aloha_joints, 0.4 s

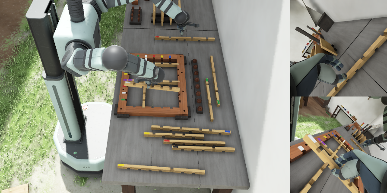R joints 137 33 19 119 1 -33 -93, 383 -131 90, -14 0 -99, -2 100 0, 7, tips 12 29 104, 20 49 105, 5 50 105, -9 36 47. L joints 113 6 17 66 66 -24 48, 574 350 58, 0 1 -100, -1 -100 -1, 17, tips 12 -25 104, 20 -55 105, 6 -54 105, -8 -34 55. Torso joints 637. Base. Camera 397 -1126 1160, -2 65 -76, 100 4 1
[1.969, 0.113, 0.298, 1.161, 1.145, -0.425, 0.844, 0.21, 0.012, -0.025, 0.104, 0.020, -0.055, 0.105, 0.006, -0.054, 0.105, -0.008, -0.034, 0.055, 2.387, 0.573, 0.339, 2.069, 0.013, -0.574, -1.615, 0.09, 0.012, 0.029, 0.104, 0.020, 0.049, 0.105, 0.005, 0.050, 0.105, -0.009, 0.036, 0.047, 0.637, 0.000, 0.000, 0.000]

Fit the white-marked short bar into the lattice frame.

[1.956, 0.111, 0.296, 1.150, 1.141, -0.422, 0.847, 0.21, 0.012, -0.025, 0.104, 0.020, -0.055, 0.105, 0.006, -0.055, 0.104, -0.008, -0.034, 0.055, 2.376, 0.591, 0.335, 2.060, -0.003, -0.584, -1.629, 0.00, 0.014, 0.045, 0.098, 0.018, 0.041, 0.102, 0.004, 0.043, 0.102, -0.009, 0.036, 0.047, 0.637, 0.000, 0.000, 0.000]
